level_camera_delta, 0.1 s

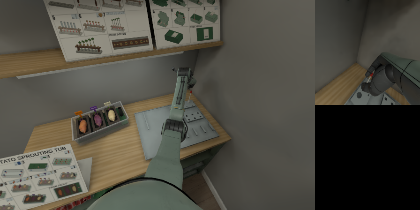R 208 577 769, -16 94 29, 83 -3 56, 11, tips 19 35 149, 20 77 150, 8 53 89, -14 48 80. Base. Camera 798, 0 71 70, 100 0 0

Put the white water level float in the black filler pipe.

R548506513502508500499t500500500i500500500m500500500r500500500
